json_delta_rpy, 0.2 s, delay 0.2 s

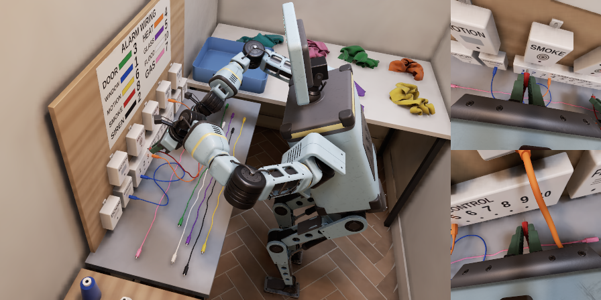R 633 -39 895, 64 -1 -77, -1 -100 0, 11. L 634 269 1033, 65 0 -76, -1 -100 -1, 11. Base. Camera 248 1186 1975, 11 -72 -69, -97 -22 9

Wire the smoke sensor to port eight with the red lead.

{"right": {"position": {"x": 9.0, "y": 13.6, "z": -9.4}, "rotation": {"roll": 0.0, "pitch": 0.0, "yaw": 0.5}, "grip": 0.00}, "left": {"position": {"x": 9.8, "y": -12.9, "z": -9.0}, "grip": 0.00}}
